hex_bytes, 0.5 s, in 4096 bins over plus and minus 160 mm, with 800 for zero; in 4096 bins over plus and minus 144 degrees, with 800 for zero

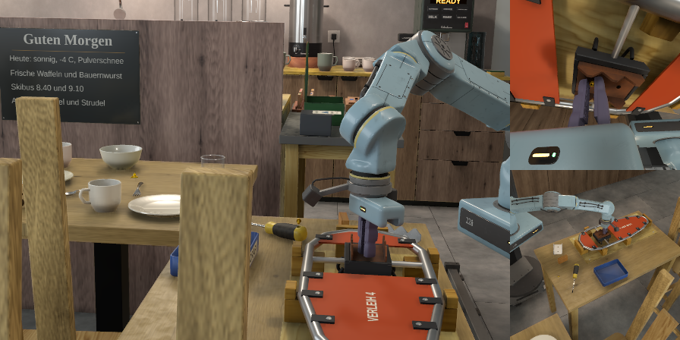R 183 369 1134, -1 100 -1, -34 1 94, 8. Base. Camera 445, 0 21 98, 100 -2 0

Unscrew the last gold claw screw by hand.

7DC8167FF7FE7FE921AC3800800800
